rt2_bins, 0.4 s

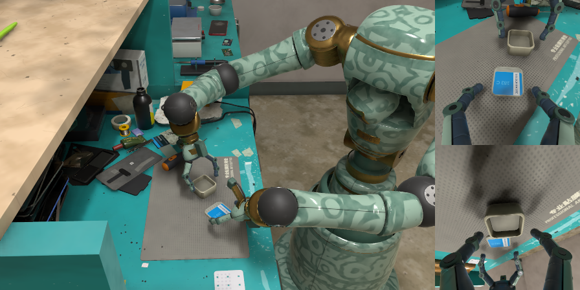R 457 -202 796, 0 39 -92, -100 9 4, 57, tips 0 -35 96, 0 33 97. L 486 -112 788, -6 -73 -68, -100 9 0, 59, tips 0 35 96, 0 -35 97. Camera 875 229 1377, -57 -53 -63, -69 73 0

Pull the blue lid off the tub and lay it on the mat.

0 120 119 160 128 128 128 45 128 125 128 128 132 128 130 153 158 128 128 128 38 128 131 128 128 124 128
